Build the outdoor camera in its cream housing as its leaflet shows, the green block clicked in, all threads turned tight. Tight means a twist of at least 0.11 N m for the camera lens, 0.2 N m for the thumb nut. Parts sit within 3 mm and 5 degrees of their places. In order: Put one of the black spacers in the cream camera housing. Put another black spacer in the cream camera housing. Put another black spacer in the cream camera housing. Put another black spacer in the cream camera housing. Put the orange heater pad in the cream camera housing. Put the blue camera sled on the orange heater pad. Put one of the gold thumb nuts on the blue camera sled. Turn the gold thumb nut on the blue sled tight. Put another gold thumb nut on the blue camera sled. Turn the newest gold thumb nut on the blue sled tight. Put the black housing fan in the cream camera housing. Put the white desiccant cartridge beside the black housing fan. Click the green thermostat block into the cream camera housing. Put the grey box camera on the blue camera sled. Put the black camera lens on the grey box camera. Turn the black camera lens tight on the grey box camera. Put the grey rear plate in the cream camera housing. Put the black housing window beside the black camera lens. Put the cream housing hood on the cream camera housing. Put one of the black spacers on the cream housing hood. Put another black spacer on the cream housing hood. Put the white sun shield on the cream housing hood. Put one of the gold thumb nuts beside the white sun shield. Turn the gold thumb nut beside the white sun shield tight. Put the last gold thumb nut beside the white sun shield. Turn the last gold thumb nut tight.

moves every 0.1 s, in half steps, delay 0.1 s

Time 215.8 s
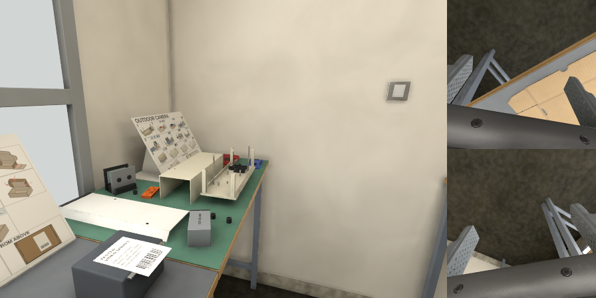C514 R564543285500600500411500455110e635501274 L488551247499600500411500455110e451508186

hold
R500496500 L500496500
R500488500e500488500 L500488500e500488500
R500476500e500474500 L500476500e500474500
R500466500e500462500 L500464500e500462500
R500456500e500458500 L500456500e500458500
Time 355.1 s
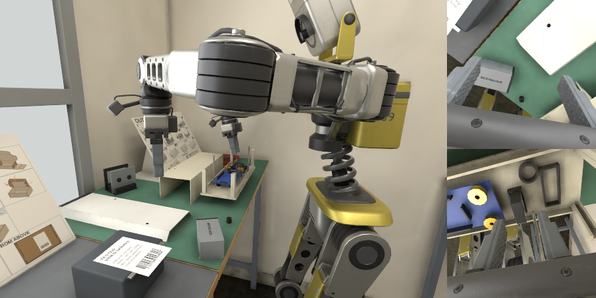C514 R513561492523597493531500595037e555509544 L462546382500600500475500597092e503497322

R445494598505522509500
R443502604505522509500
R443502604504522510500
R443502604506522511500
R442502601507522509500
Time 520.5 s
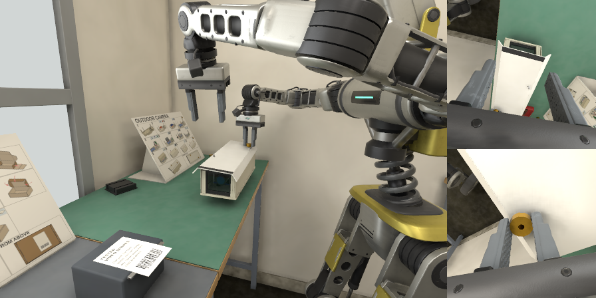C514 R527555490500600500416500555025e587507531 L491518395509595529404500529060e535484330

R496504500501614503500e501492503
R496504500501616503500
R496504500501616503500
R495504502501614503500
R495504502501614503500
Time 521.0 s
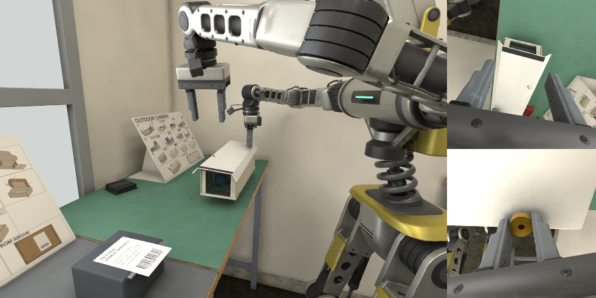C514 R527555490500600500514500599025e586506530 L491518395509595529404500529060e535484330

R495504502501614503500
R495504502501614503500
R497504503499614502500
R497504503499614502500
R497504503502614501500
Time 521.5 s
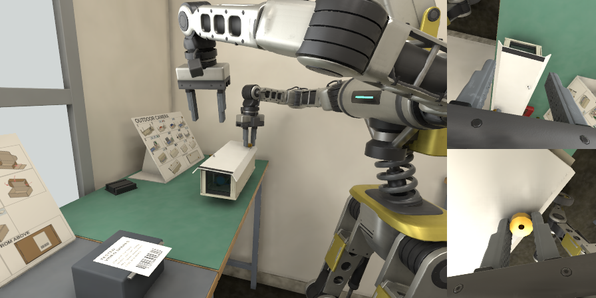C514 R527555490500600500592500539025e586506530 L491518395509595529404500529060e535484330

R497504503502614501500
R497504503499608502500
R497504503499570502500
hold
hold
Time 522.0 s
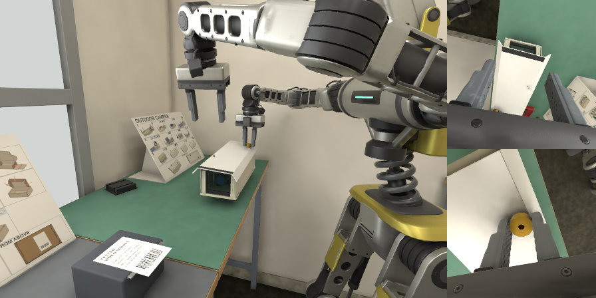C514 R527555490500600500589500455025e586507530 L491518395509595529404500529060e535484330

hold
R497504503502452501510
R497504503502402501507
R500502500500380500500
R501498498500380500500
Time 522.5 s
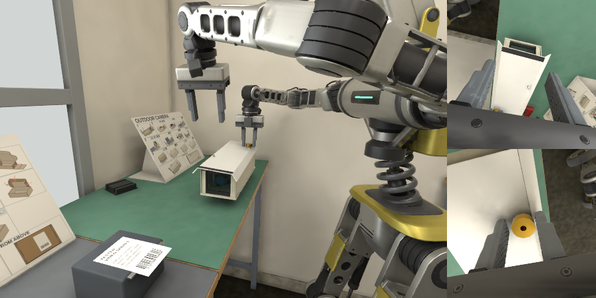C514 R527555490500600501596500472033e586507530 L490518395509595529404500529060e535484330

R500498500500378500500
R500500500501378498500e499494502
R500500500501378498500
R500500500500378500500
R500500500500378500500
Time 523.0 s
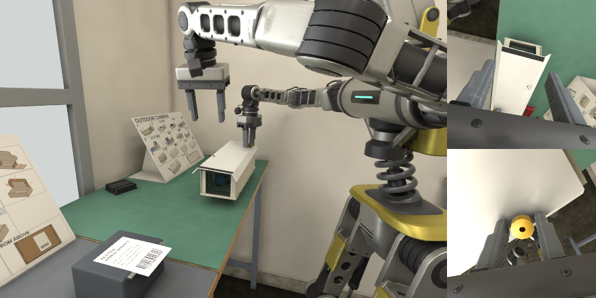C514 R527555490500600501560499580032e586506530 L490518395509595529404500529060e535484330

R500500500500380500500
R500500500500380500500
R500500500500378500500
R500500500500378500500
R500500500500378500500
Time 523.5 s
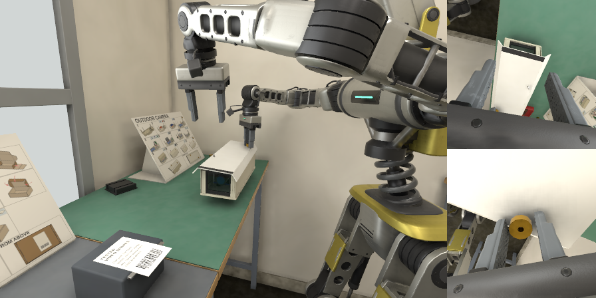C514 R527555490500600500455500589032e586507530 L490518395509595529404500529060e535484330

R500500500501378498500
R500500500501378498500
R500502500500378500500
R500500500500378500500
R500500500500380500500
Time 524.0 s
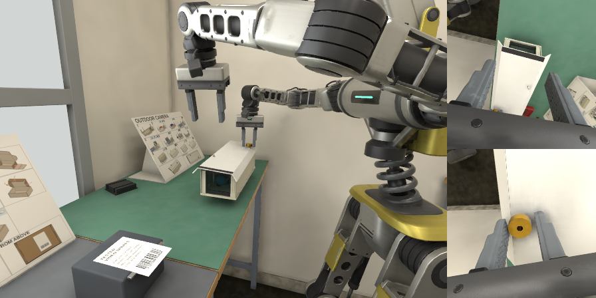C514 R527555490500600500400500499032e586507530 L490518395509595529404500529060e535484330

R500500500501380498500e499494502
R500500500501378498500
R500500500500378500500
R500500500500378500500
R500500500500394500484
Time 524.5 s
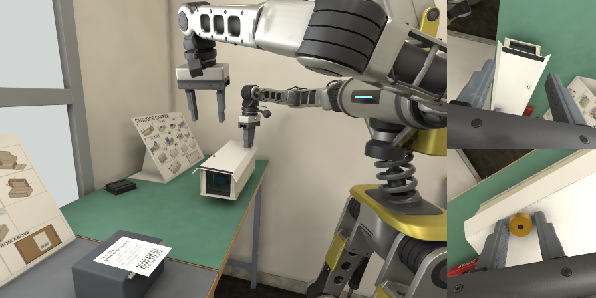C514 R527555490500600500456500410032e586506530 L490518395509595529404500529060e535484330

R500500500500476500500
R500500500500566500500
R499500502500612500500
R500500500500622500500
R500500500500622500500
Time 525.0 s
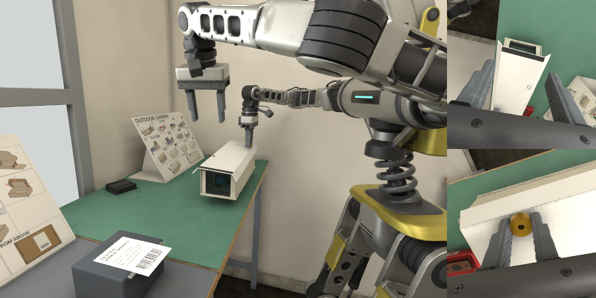C514 R527555490500600500455500411023e586507530 L490518395509595529404500529060e535484330

R500500500500622500504
R498500499499622502500
R498500499499622502500
R498500499499622502500e498496499 L500500500
R496500498499622502500
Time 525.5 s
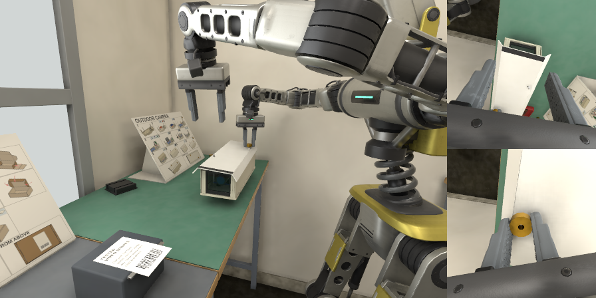C514 R527555491500600501400500501023e587507530 L491518395509595529404500529060e535484330

R496500498501622503500
R496500498501622503500
R496500500501622503500
R494500499501622503500
R494500499501622503500
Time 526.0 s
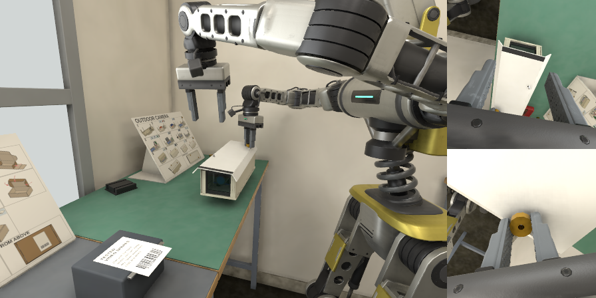C514 R527555490501600500457500590023e586507530 L491518395509595529404500529060e535484330

R493500501501622503500
R493500501501622503500
R495500502503622503500e501492503
R495500502503622503500
R494500504501622503500
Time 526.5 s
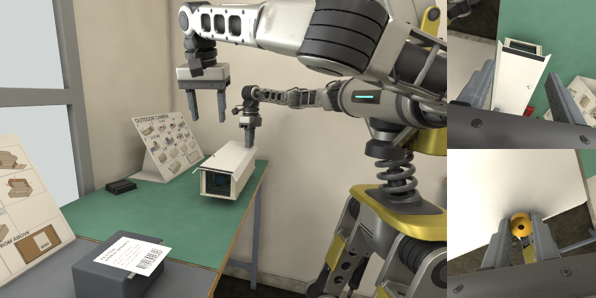C514 R527556490501600500561500579023e586507530 L491518395509595529404500529060e535484330

R494498504501622503500
R496498505501622503500
R496498505501622503500
R496498505502614501500
R498498504502574501500
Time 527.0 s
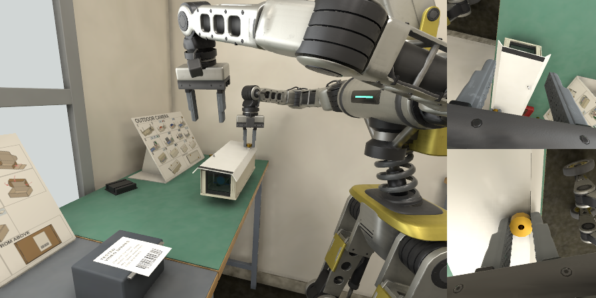C514 R527556490500600500598500481023e586507530 L491518395509595529404500529060e535484330

R498498504
R498498504502506501500
hold
hold
R498498504502450501510
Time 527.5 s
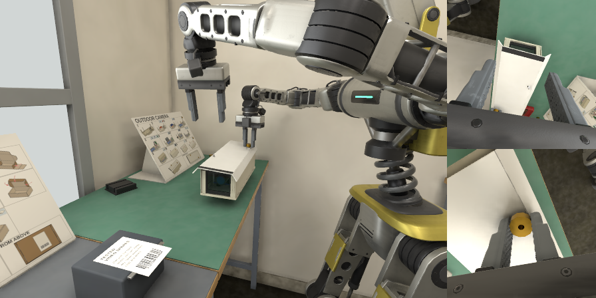C514 R527556490500600500586500450023e586507530 L491518395509595529404500529060e535484330

R498498504502400501509
R498500504502378501500
R500500500500378500500
R500500500501378498500
R500500500501378498500
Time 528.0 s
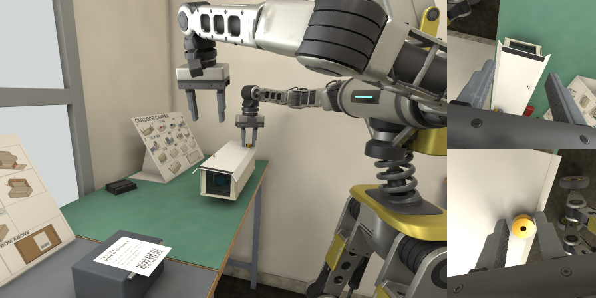C514 R527555490500600500597500526032e586507530 L491518395509595529404500529060e535484330

R500500500500378500500
R500500500500378500500
R502500501500378500500e501490503
R500500500500380500500
R500498500500380500500
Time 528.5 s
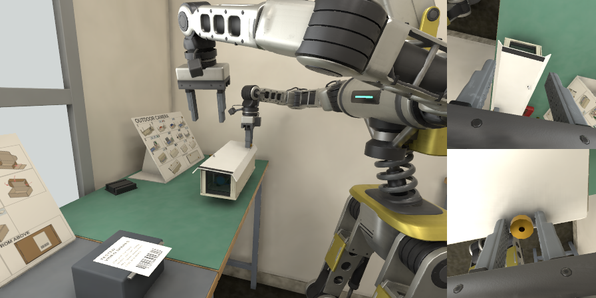C514 R527556490500600500519499598032e586506530 L491518395509595529404500529060e535484330

R500500500500378500500
R500500500500378500500
R500502500500378500500
R500502500501378498500
R500500500501378498500
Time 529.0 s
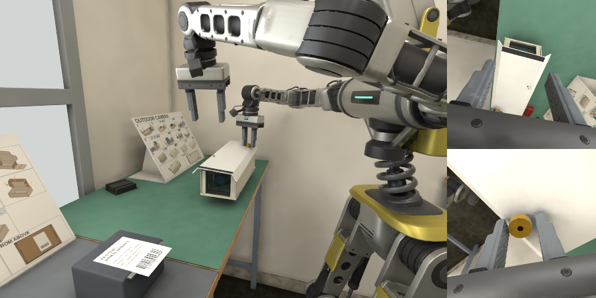C514 R527555490500600500421500561032e587506531 L491518395509595529404500529060e535484330

R500498500500378500500
R500500500500378500500
R500500500500380500500
R500500500501380498500
R500500500501378498500
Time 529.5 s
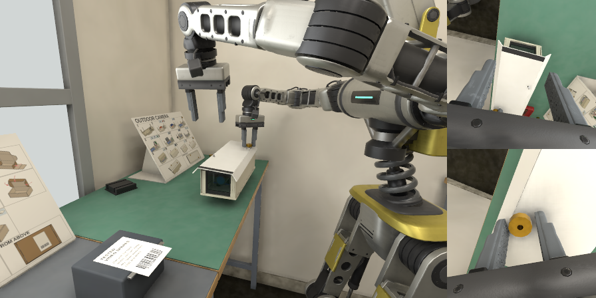C514 R527555490500600500410500456032e586507530 L491518395509595529404500529060e535484330

R500500500500378500500
R500500500500378500500
R500500500500394500484
R500500500500476500500
R500500500500566500500e499492502
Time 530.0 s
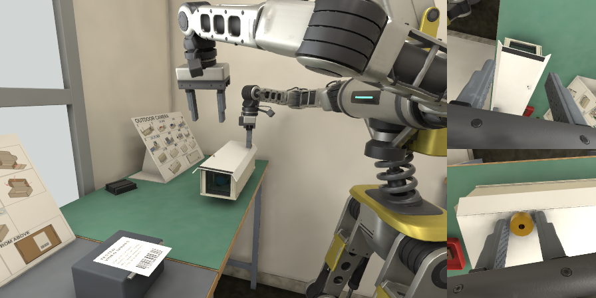C514 R527555490499600500495500400025e587507530 L491518395509595529404500529060e535484330

R500500500500612500500
R500500500500622500500
R500500500500622500500
R500500500500622500500
R498500499500622500500
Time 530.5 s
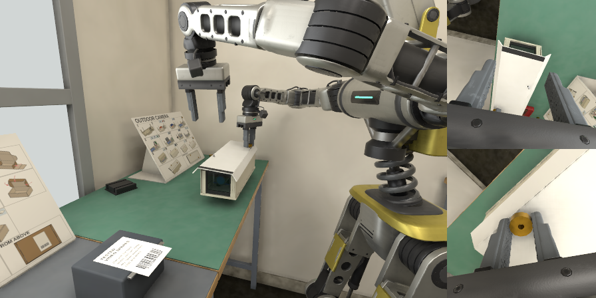C514 R527555491500600501421500439025e587506531 L491518395509595529404500529060e535484330

R498500499499622502500
R498500499499622502500
R496500498499622502500
R496500498499622502500
R496500498501622503500
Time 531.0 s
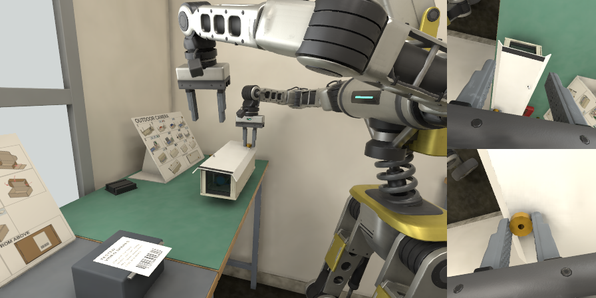C514 R527555491500600500410500544025e587507531 L491518395509595529404500529060e535484330

R494500498501622503500
R494500499501622503500
R494500499501622503500
R493500501501622503500
R493500501501622503500e499492502
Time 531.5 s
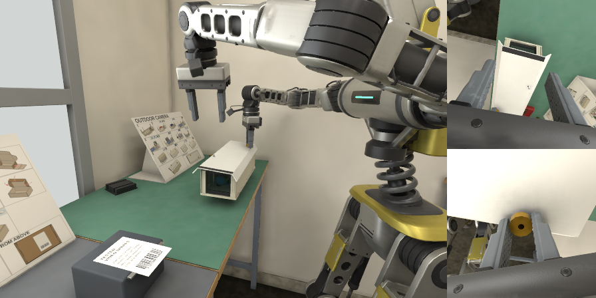C514 R528556490501600500499500600025e586507530 L491518395509595529404500529060e535484330

R493500501501622503500
R494500504503622503500
R494498504503622503500
R494498504502622501500
R496498505502622501500
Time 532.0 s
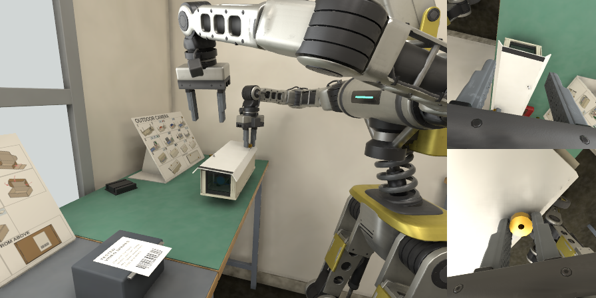C514 R527556490500600500584500555025e587506531 L491518395509595529404500529060e535484330

R496498505502622501500
R496498505502614501500
R498498506502574501500
R498498504502530501500
hold
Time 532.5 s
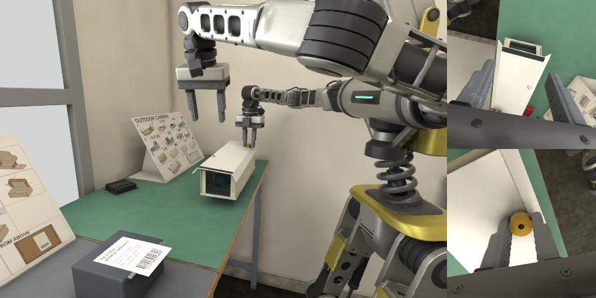C514 R527556490500600500588500452025e586507530 L491518395509595529404500529060e535484330

hold
R498498504502450501510
R498498504502400501507
R498500504502378501500
R499500502500378500500
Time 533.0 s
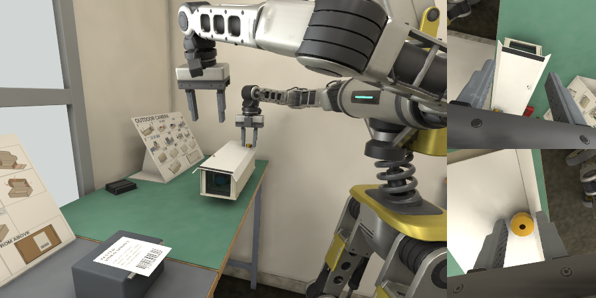C514 R527555490500600500598500482033e586507530 L491518395509595529404500529060e535484330

R500500500500378500500
R502500501501378498500
R500500500501378498500
R500500500500378500500
R500500500500378500500e501490503
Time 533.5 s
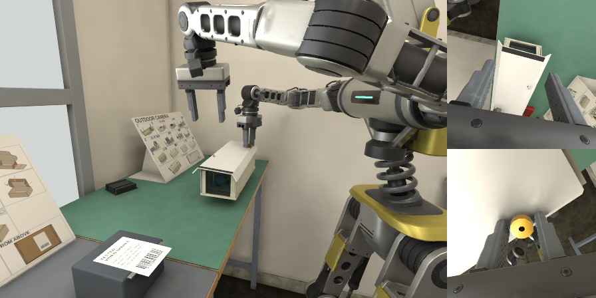C514 R527555491500600501560499580032e586507530 L491518395509595529404500529060e535484330

R500500500500380500500
R500498500500380500500
R500500500500378500500
R500500500500378500500
R500500500500378500500
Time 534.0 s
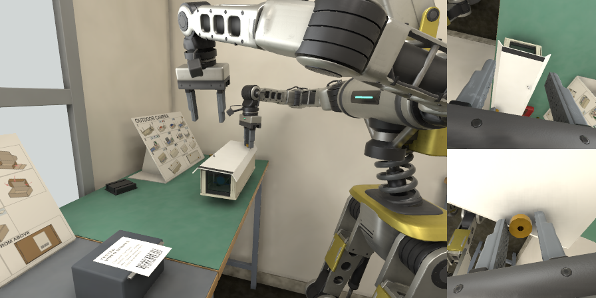C514 R527555490500600501455499589032e586506531 L491518395509595529404500529060e535484330

R500500500501378498500
R500500500501378498500
R500500500500378500500
R500500500500380500500
R500500500501380498500
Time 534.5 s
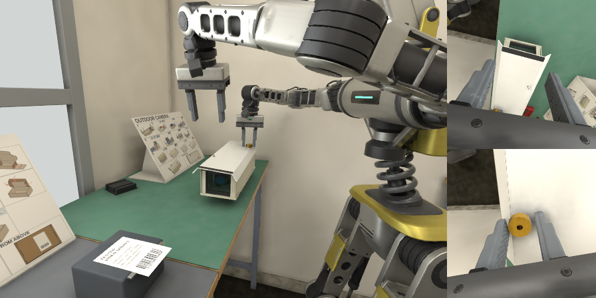C514 R527555490500600500400500499032e586506530 L491518395509595529404500529060e535484330

R500502500501378498500
R500500500500378500500
R500500500500378500500
R500500500501378498500
R500500500501394498484
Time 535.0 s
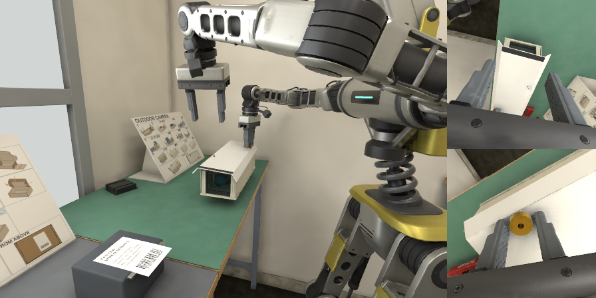C514 R527555490499600501456500410032e587507530 L491518395509595529404500529060e535484330

R500500500500476500500
R500500500500566500500
R500500500500614500500e499492502
R500500500499622502500
R500500500499622502500
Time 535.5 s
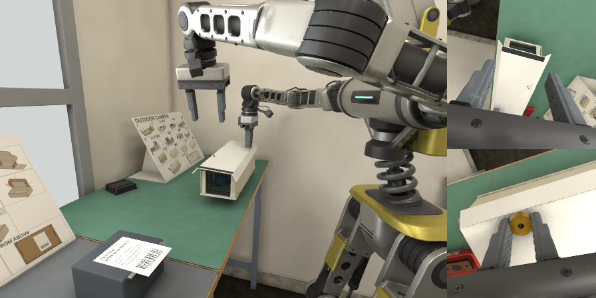C514 R527555490500600500454500411023e586506530 L491518395509595529404500529060e535484330

R500500500500622500504
R499500497499622502500
R499500497499622502500
R499500497499620502500
R496500498499620502500
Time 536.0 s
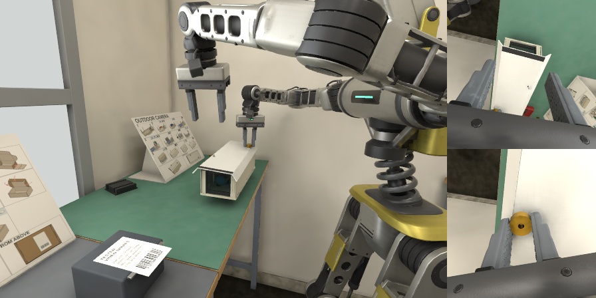C514 R527555491500600501400500502023e587506531 L491518395509595529404500529060e535484330

R496500498499622502500
R496500498501622503500
R494500498501622503500
R494500499501622503500
R494500499501622503500
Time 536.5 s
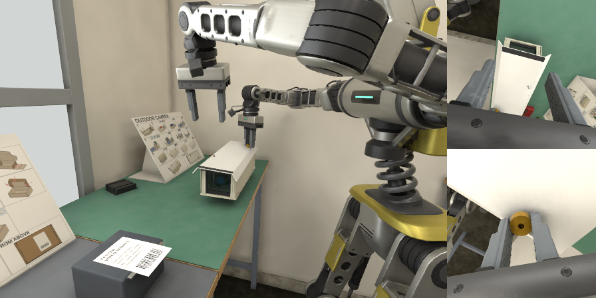C514 R528555490501600500456500590023e587507530 L491518395509595529404500529060e535484330

R493500501501622503500
R493500501501622503500
R493500501501622503500
R494498504503622503500e499492502
R494498504503622503500
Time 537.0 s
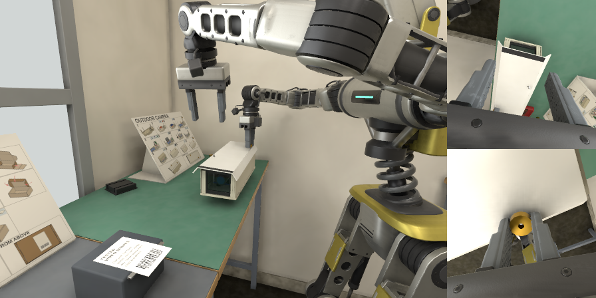C514 R528556490501600500552500586023e586507530 L491518395509595529404500529060e535484330

R494498504502624501500
R496498505502624501500
R496498505502622501500
R496498505502614501500
R498498506502572501500
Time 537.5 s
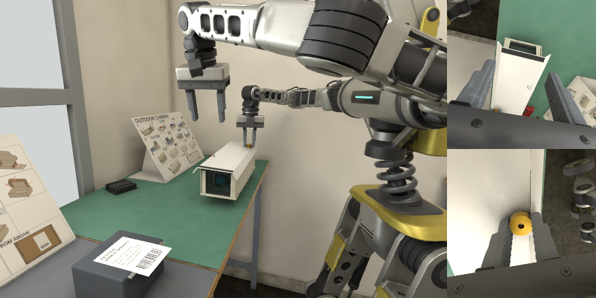C514 R527556490500600500600500491023e586506530 L491518395509595529404500529060e535484330

R498498506502528501500
hold
hold
R498498504502450501510
R498498504502402501509
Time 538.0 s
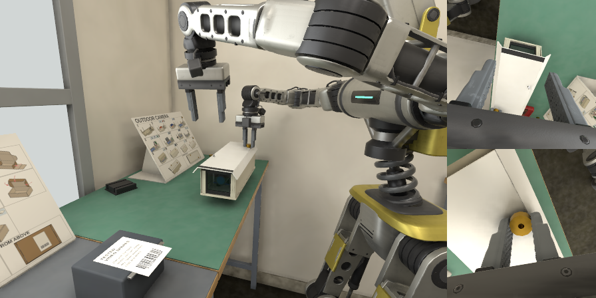C514 R527556490500600499587500450023e586507530 L491518395509595529404500529060e535484330

R501500503502380501500
R500500500502378501500
R500500500501378498500
R500500500501378498500
R500500500500378500500
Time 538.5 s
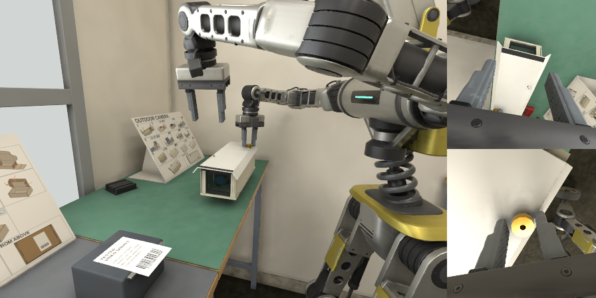C514 R527555490499600500593500537032e586507530 L491518395509595529404500529060e535484330

R500500500500378500500
R500500500500378500500
R500500500500378500500e498496499
R500500500500380500500
R500500500500380500500
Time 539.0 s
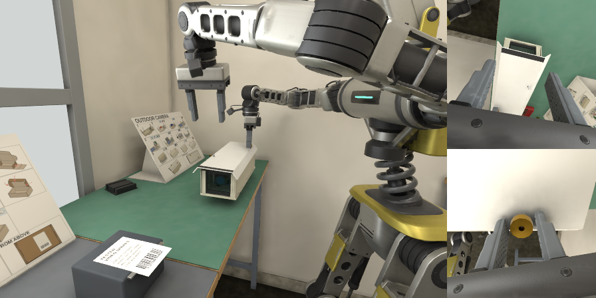C514 R527555490500600500497500600032e586507530 L491518395509595529404500529060e535484330

R500500500501378498500
R500500500501378498500
R500500500500378500500
R500500500500378500500
R500500500500378500500
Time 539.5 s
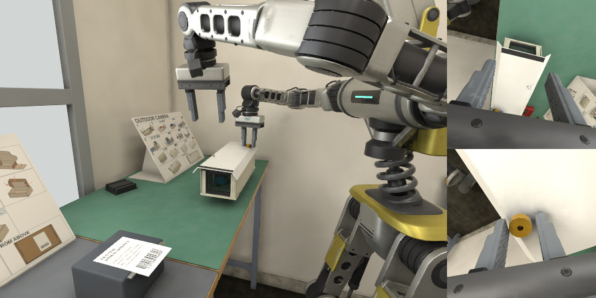C514 R527555490500600501409500542032e586507530 L491518395509595529404500529060e535484330

R500500500500378500500e501490503
R500500500500380500500
R500498500500380500500
R500500500501378498500
R499500502501378498500
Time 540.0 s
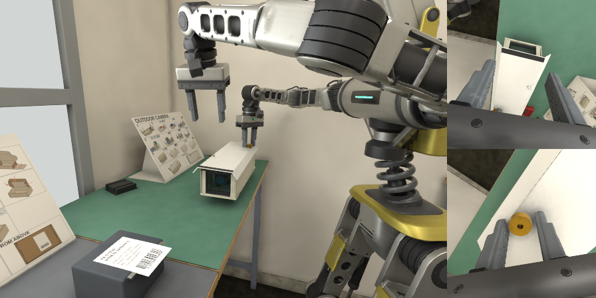C514 R527555490499600500422500438032e587506531 L491518395509595529404500529060e535484330

R500500500501378498500
R500500500500394500484
R500500500500476500500
R499500502500566500500
R500500500500612500500
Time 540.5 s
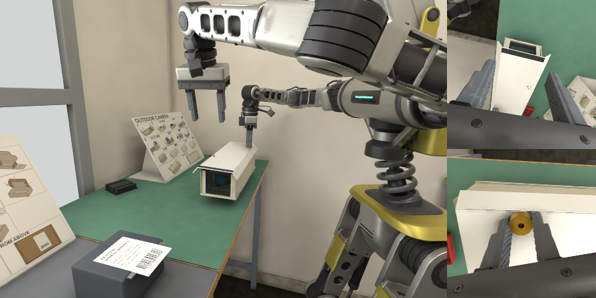C514 R527555490500600500493500400025e586506530 L491518395509595529404500529060e535484330

R500500500500622500500
R500500500499622502500
R500500500499622502500
R498500499499622502500
R498500499499622502500
